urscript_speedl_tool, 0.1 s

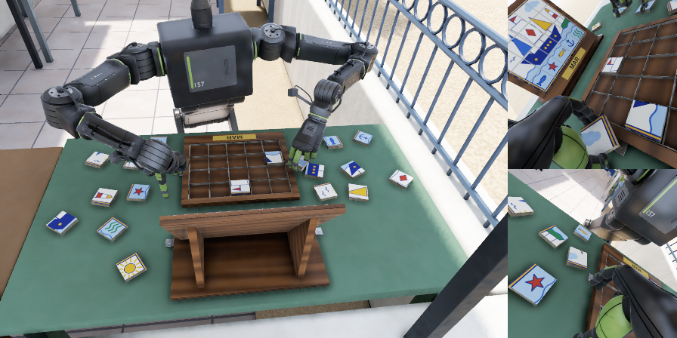R -222 742 701, 0 100 0, 2 0 100, 79, tips 15 0 124, 24 94 126, 7 94 126, -10 40 66, -21 39 60. L 163 747 812, 0 100 2, 51 -2 86, 51, tips 15 -15 124, 24 -81 125, 7 -81 125, -10 -43 56, -22 -42 51. Base. Camera 793, 2 70 72, 100 -3 0

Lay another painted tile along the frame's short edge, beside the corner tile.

speedl(in_tool([0.194, -0.035, 0.001, -0.03, 0.00, 0.16]), a=5) # right
rq_move(45) # right
set_thumb([0.000, 0.000, 0.000]) # right
set_index([0.000, 0.000, 0.000]) # right
set_middle([0.000, 0.000, 0.000]) # right
set_ring([0.000, 0.000, 0.000]) # right
set_little([0.000, 0.000, 0.000]) # right
speedl(in_tool([0.208, -0.185, 0.002, 0.00, 0.05, -0.53]), a=5) # left
rq_move(159) # left
set_thumb([0.000, 0.000, 0.000]) # left
set_index([0.000, 0.000, 0.000]) # left
set_middle([0.000, 0.000, 0.000]) # left
set_ring([0.000, 0.000, 0.000]) # left
set_little([0.000, 0.000, 0.000]) # left
set_base([0.000, 0.000, 0.00])
